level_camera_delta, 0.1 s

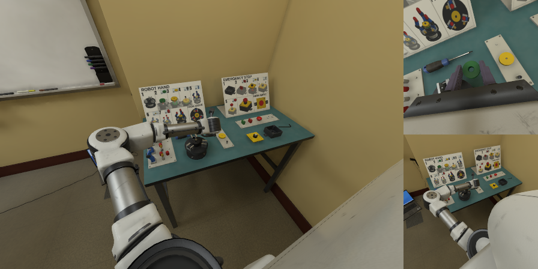R 25 494 616, -9 68 73, 99 0 13, 39. Base. Head -26 41. Camera 1452, 0 65 76, 100 0 0

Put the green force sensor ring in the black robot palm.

R469476458500487500490 E501500
